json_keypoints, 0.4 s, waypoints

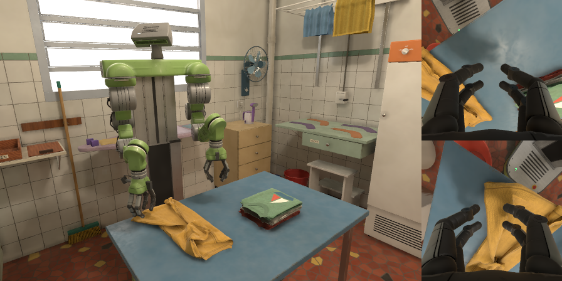R 379 -223 57, -1 1 -100, -62 79 1, 40, tips 18 -28 147, 18 28 147, -18 28 147, -18 -28 146. L 378 125 121, 0 0 -100, 38 92 0, 30, tips 18 23 146, 18 -23 146, -18 -23 146, -18 23 146. Base. Camera 1343 -435 599, -84 47 -26, 49 87 -2
{"right": {"points": [379.1, -223.8, 176.8, 397.2, -246.5, 56.5, 359.8, -199.1, 57.2], "thumb": [18.4, -28.2, 146.6], "index": [18.4, 28.1, 146.7], "middle": [-18.4, 28.1, 146.6], "ring": [-18.4, -28.2, 146.4]}, "left": {"points": [378.2, 124.9, 240.5, 387.8, 147.7, 120.5, 368.6, 101.5, 120.6], "thumb": [18.3, 23.1, 146.4], "index": [18.4, -22.9, 146.5], "middle": [-18.4, -23.5, 146.2], "ring": [-18.4, 23.0, 146.3]}, "base": [0.0, 0.0, 0.000]}

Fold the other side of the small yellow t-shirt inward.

{"right": {"points": [374.5, -232.7, 166.1, 390.8, -254.4, 45.4, 354.2, -206.4, 46.9], "thumb": [18.4, -28.3, 146.6], "index": [18.4, 28.2, 146.6], "middle": [-18.4, 28.2, 146.6], "ring": [-18.4, -28.3, 146.3]}, "left": {"points": [378.2, 125.5, 241.3, 387.9, 148.5, 121.2, 368.4, 102.0, 121.4], "thumb": [18.3, 24.3, 146.3], "index": [18.4, -23.2, 146.8], "middle": [-18.4, -23.9, 146.1], "ring": [-18.4, 22.7, 146.3]}, "base": [0.0, -0.1, 0.000]}
